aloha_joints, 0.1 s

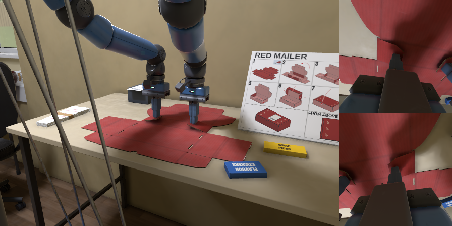R joints -16 31 42 0 -73 16, 573 -79 33, 0 0 -100, -1 -100 0, 0. L joints -16 32 41 0 -72 15, 574 77 33, 0 0 -100, -1 -100 0, 0. Torso joints 794. Base. Camera -215 -384 325, 85 44 -30, 46 -89 0
[-0.274, 0.553, 0.708, -0.002, -1.261, 0.265, 0.00, -0.272, 0.542, 0.729, -0.002, -1.268, 0.282, 0.00, 0.794, 0.000, 0.000, 0.000]

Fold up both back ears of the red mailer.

[-0.267, 0.464, 0.992, 0.000, -1.454, 0.257, 0.00, -0.267, 0.458, 1.005, -0.001, -1.459, 0.275, 0.00, 0.794, 0.000, 0.000, 0.000]
